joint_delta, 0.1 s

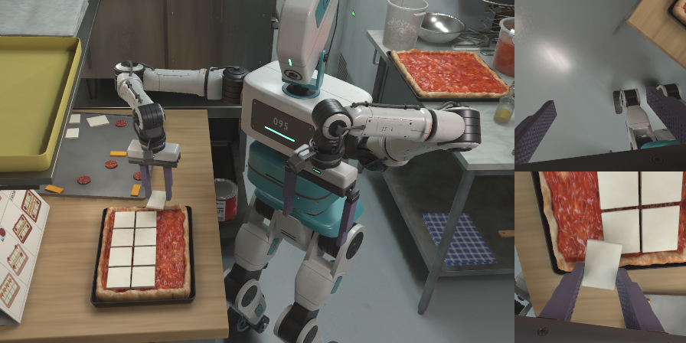R joints 90 54 -81 117 98 -100 32, 384 -223 89, -7 1 -100, 53 -85 -4, 47. L joints -25 135 49 94 132 -99 36, 406 287 304, 0 0 -100, 0 -100 0, 128. Torso joints 325. Base. Camera 1241 739 1114, -65 -48 -59, -63 77 7

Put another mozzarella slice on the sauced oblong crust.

R503398494430469501499499 L500500500500501500500500
